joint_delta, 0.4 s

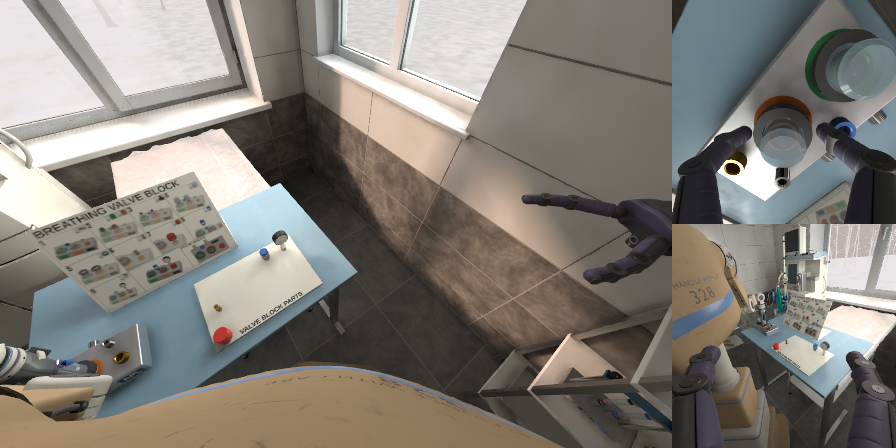R joints 20 78 -8 100 -70 66 132, 301 -303 470, -1 98 -19, 99 -2 -12, 126, tips 0 -74 146, 0 74 147. L joints 6 19 93 76 -59 -98 -131, 99 637 73, 0 -1 -100, 12 99 -1, 66, tips 0 42 146, 0 -41 147. Torso joints 755. Base. Camera 88 5 728, 62 4 -78, 7 -100 0

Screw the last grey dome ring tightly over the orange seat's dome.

L490465445553732502842501t500500500i500499500 B500500500
